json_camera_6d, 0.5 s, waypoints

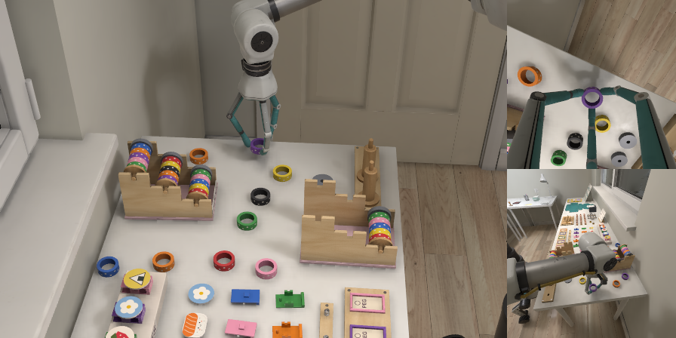R 13 -57 1752, 2 77 64, 98 11 -17, 36, tips 0 -23 198, 23 13 199, -21 13 199. Base. Camera 1115, -2 -77 -64
{"arm": {"position": [0.013, -0.057, 1.752], "rotation": [0.202, -0.630, 0.750, 0.979, 0.113, -0.169], "gripper": 0.036, "thumb": [0.000, -0.023, 0.198], "index": [0.023, 0.013, 0.199], "middle": [-0.021, 0.013, 0.199]}, "base": [0.000, 0.000, 0.000]}

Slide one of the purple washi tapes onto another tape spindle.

{"arm": {"position": [0.180, -0.097, 1.627], "rotation": [0.159, -0.634, 0.757, 0.987, 0.080, -0.140], "gripper": 0.022, "thumb": [0.000, -0.004, 0.192], "index": [-0.004, -0.001, 0.189], "middle": [0.004, -0.003, 0.190]}, "base": [0.000, 0.000, 0.000]}
